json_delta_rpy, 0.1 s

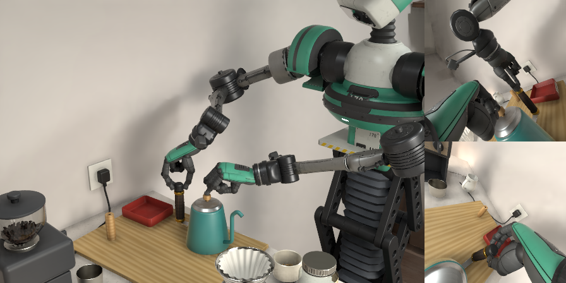R 453 -331 161, 0 1 -100, 58 -82 -1, 20, tips 15 29 124, 24 65 125, 6 64 124, -10 40 66, -21 39 59. L 440 -219 172, 44 -48 -76, -51 56 -65, 0, tips 21 -44 80, 17 -51 125, 6 -44 75, -10 -40 66, -22 -39 60. Base. Camera 1292 697 811, -64 -68 -37, -72 69 -1

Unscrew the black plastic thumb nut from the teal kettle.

{"right": {"rotation": {"roll": 0.4, "pitch": -0.3, "yaw": 10.0}, "grip": 0.00, "thumb": {"thumb_x": 2.4, "thumb_y": 11.6, "thumb_z": -9.3}, "index": {"index_x": -0.2, "index_y": -7.2, "index_z": -3.3}, "middle": {"middle_x": -0.3, "middle_y": -6.7, "middle_z": -3.6}, "little": {"little_x": 1.0, "little_y": 0.0, "little_z": -0.2}}}
